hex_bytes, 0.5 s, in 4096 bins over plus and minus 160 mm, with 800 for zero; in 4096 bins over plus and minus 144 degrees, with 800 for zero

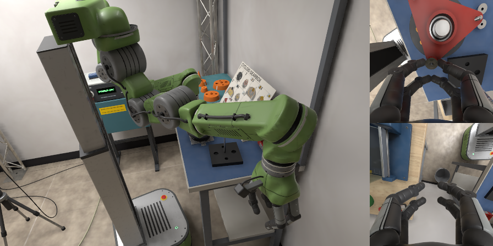R 142 480 314, 0 100 0, -39 0 92, 25, tips 18 -20 146, 18 21 146, -18 21 146, -18 -20 147. L -20 639 905, 0 100 1, 99 0 -13, 20, tips 18 18 147, 18 -18 147, -18 -6 142, -18 6 142. Base. Camera 759, -6 56 83, 99 11 0

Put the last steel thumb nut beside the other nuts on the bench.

800800800800800800CDF8008008008008008008008008008008008008748C17FB8047FA4A0F4E800800800800800800800800800800800800800800800
